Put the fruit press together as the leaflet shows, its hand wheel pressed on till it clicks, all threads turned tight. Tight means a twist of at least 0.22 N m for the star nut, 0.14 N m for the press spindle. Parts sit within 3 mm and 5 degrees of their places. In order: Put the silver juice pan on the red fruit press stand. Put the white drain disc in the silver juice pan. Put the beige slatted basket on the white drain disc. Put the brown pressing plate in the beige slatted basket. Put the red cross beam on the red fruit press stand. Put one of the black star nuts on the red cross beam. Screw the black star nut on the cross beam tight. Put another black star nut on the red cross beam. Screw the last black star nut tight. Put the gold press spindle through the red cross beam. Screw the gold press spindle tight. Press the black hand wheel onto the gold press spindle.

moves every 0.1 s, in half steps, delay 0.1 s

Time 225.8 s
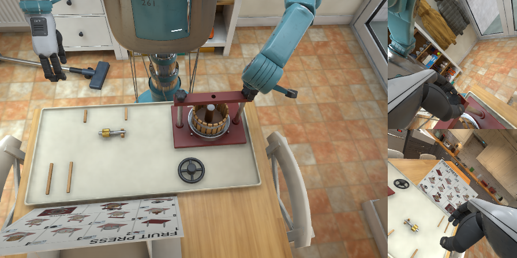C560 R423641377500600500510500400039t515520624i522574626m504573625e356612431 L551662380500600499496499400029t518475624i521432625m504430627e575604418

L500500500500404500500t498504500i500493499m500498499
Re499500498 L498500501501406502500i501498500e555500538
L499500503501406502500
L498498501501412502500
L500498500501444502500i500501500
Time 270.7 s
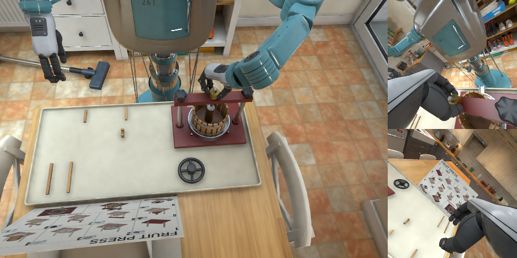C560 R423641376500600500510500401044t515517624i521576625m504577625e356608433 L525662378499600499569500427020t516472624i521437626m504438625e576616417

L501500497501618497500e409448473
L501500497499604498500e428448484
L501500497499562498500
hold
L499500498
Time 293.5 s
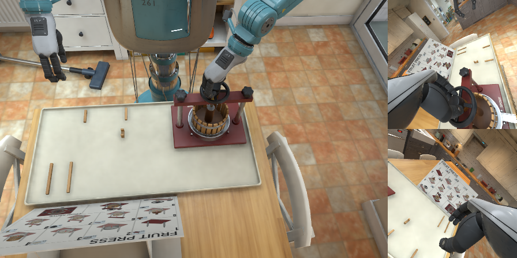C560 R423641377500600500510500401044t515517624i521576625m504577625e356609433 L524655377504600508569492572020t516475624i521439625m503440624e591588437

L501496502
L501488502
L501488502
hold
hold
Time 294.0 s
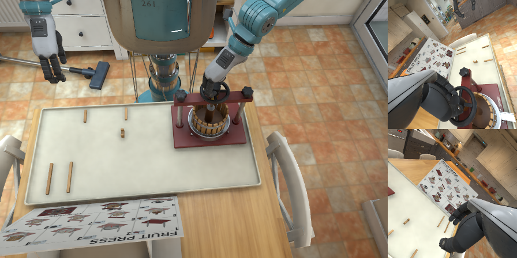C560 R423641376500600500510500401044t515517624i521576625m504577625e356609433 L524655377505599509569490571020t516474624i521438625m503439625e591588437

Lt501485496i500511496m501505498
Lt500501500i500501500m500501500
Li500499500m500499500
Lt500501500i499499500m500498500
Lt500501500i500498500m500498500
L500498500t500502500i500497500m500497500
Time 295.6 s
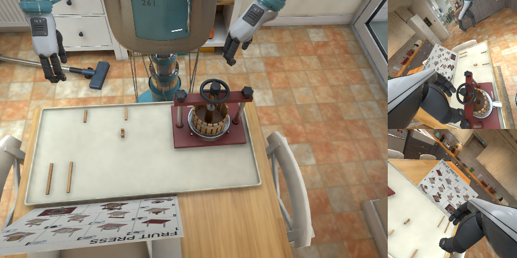C560 R423641376500600500510500401044t515517624i521576625m504577625e356609433 L537629388504600508569491571042t515482624i521425626m504425625e601585453

hold
hold
hold
hold
hold
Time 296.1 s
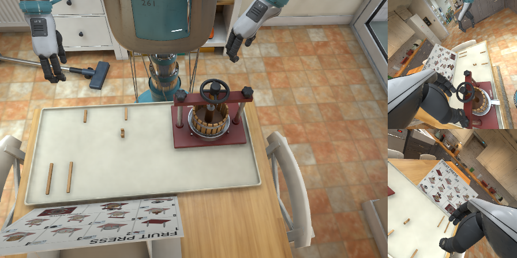C560 R423641376500600500510500401044t515517624i521576625m504577625e356609433 L538629389505599509569490571042t515482624i521425626m504425625e601585454

hold
hold
hold
hold
hold
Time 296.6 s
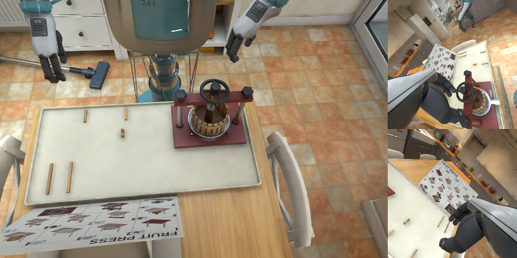C560 R423641376500600500510500401044t515517624i521576625m504577625e356609433 L538629389505599509569490571042t515482624i521425626m504425625e601585454

done
